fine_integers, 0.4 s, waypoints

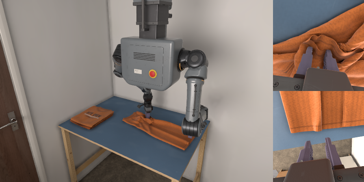R 233 -210 92, 0 0 -100, 100 0 0, 30. L 383 243 31, 0 0 -100, -71 -70 0, 28. Base. Camera -931 -501 892, 78 51 -37, 54 -84 -1
23326,-21039,9242,22249,22176,-2,3024,38319,24304,3101,-28950,12096,34,2762,0,0,0

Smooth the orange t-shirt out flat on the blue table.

23323,-21049,9235,22248,22176,-5,3024,38262,24351,4998,-28950,12096,35,3062,14,0,0
